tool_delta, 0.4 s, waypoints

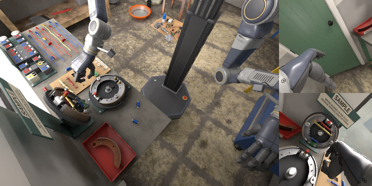R -243 523 354, -13 98 -13, -69 -18 -71, 4, tips 17 33 106, 18 61 108, 7 44 74, -10 40 65, -21 39 59. L 367 476 52, -17 96 -24, 56 29 77, 96, tips 15 12 123, 21 -106 124, 4 -106 125, -13 -107 122, -28 -104 102. Base. Camera 640, 2 88 48, 100 -2 0

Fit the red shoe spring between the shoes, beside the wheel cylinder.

R375545528478501500501t500500500i500499499m500500500r500500501l500500500 L500500500 B500500500
